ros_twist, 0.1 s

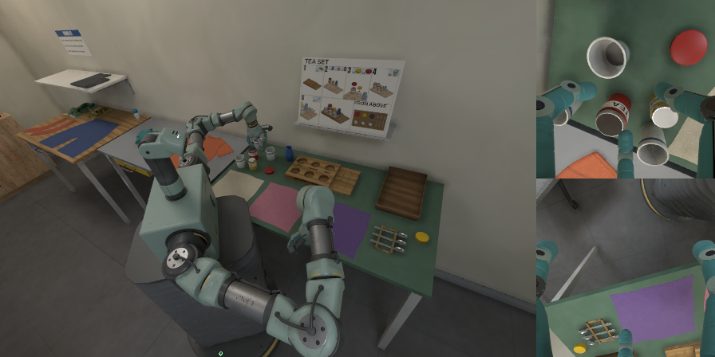R 410 -190 197, 0 0 -100, 0 100 0, 142, tips 0 -82 147, 71 41 147, -71 41 147. L 348 582 130, 14 13 -98, 15 -98 -11, 68, tips 0 42 146, 36 -21 146, -36 -21 146. Base. Camera 271 -587 892, 6 75 -66, 97 -19 -13

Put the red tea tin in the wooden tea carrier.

right_twist: {linear: {x: 0.000, y: 0.000, z: 0.000}, angular: {x: 0.00, y: 0.00, z: 0.00}}
right_gripper: {position: 0.142}
right_thumb: {thumb_x: 0.000, thumb_y: 0.000, thumb_z: 0.000}
right_index: {index_x: 0.000, index_y: 0.000, index_z: 0.000}
right_middle: {middle_x: 0.000, middle_y: 0.000, middle_z: 0.000}
left_twist: {linear: {x: -0.089, y: 0.113, z: -0.002}, angular: {x: 0.04, y: -0.13, z: 0.60}}
left_gripper: {position: 0.069}
left_thumb: {thumb_x: 0.000, thumb_y: 0.000, thumb_z: 0.000}
left_index: {index_x: 0.000, index_y: 0.000, index_z: 0.000}
left_middle: {middle_x: 0.000, middle_y: 0.000, middle_z: 0.000}
cmd_vel: {linear: {x: 0.000, y: 0.000}, angular: {z: 0.00}}
